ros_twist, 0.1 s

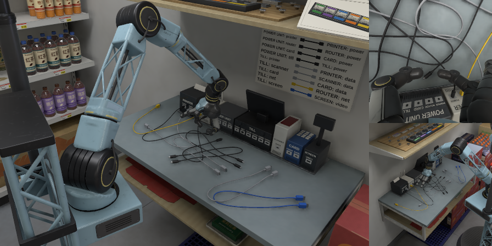R 688 280 54, -3 21 -98, -23 95 21, 30, tips 0 -28 158, 30 124 157, 0 25 160, -30 124 157. Base. Camera -126 -818 851, 47 73 -49, 85 -53 2

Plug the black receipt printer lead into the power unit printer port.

twist: {linear: {x: -0.001, y: 0.003, z: -0.005}, angular: {x: 0.00, y: 0.00, z: 0.00}}
gripper: {position: 0.031}
thumb: {thumb_x: 0.000, thumb_y: 0.000, thumb_z: 0.000}
index: {index_x: 0.000, index_y: 0.000, index_z: 0.000}
middle: {middle_x: 0.000, middle_y: 0.000, middle_z: 0.000}
ring: {ring_x: 0.000, ring_y: 0.000, ring_z: 0.000}
cmd_vel: {linear: {x: 0.000, y: 0.000}, angular: {z: 0.00}}
